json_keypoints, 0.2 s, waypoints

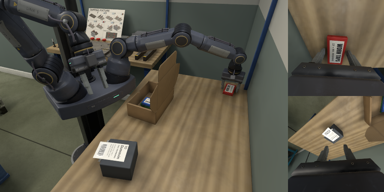R 400 -125 1123, 42 0 -91, 0 100 0, 50. L 523 634 857, -6 16 -98, -94 -33 0, 72. Base. Camera 939 -344 1471, -64 51 -57, 63 77 -3
{"right": {"points": [349.9, -124.7, 1232.4, 400.4, -159.3, 1123.5, 400.1, -89.7, 1123.4]}, "left": {"points": [530.3, 614.0, 974.7, 480.1, 618.4, 856.6, 566.7, 648.8, 856.5]}, "base": [0.0, 0.0, 0.000]}

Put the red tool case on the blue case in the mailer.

{"right": {"points": [349.9, -124.8, 1232.4, 400.3, -159.4, 1123.5, 400.0, -89.8, 1123.5]}, "left": {"points": [530.3, 614.7, 975.0, 491.6, 623.2, 856.8, 555.1, 645.4, 856.8]}, "base": [0.2, 0.0, -0.001]}
